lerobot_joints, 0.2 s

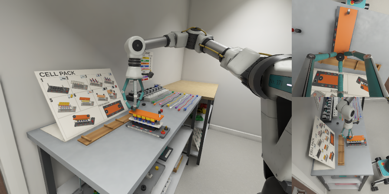R joints 132 39 -127 95 -65 76 160, 557 -166 96, 0 0 -100, 45 89 0, 28, tips 0 -21 199, 18 10 199, -17 10 199. Torso joints 258. Base. Camera 278 393 325, 35 -90 -27, -93 -37 5
{"j1.pos": 132.1, "j2.pos": 39.5, "j3.pos": -127.0, "j4.pos": 94.6, "j5.pos": -64.6, "j6.pos": 76.5, "j7.pos": 160.4, "grip.pos": 16, "thumb_x.pos": 0.0, "thumb_y.pos": -20.7, "thumb_z.pos": 199.0, "index_x.pos": 18.3, "index_y.pos": 10.2, "index_z.pos": 199.3, "middle_x.pos": -17.4, "middle_y.pos": 10.2, "middle_z.pos": 199.4, "t1.pos": 257.8, "forward.pos": 0.0, "left.pos": 0.0, "turn_left.pos": 0.0}

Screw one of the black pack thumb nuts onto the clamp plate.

{"j1.pos": 130.3, "j2.pos": 40.6, "j3.pos": -124.2, "j4.pos": 94.7, "j5.pos": -66.3, "j6.pos": 78.0, "j7.pos": 140.1, "grip.pos": 18, "thumb_x.pos": 0.0, "thumb_y.pos": -22.7, "thumb_z.pos": 199.0, "index_x.pos": 20.3, "index_y.pos": 11.2, "index_z.pos": 199.3, "middle_x.pos": -19.0, "middle_y.pos": 10.9, "middle_z.pos": 199.7, "t1.pos": 257.8, "forward.pos": -0.1, "left.pos": 0.2, "turn_left.pos": 0.0}
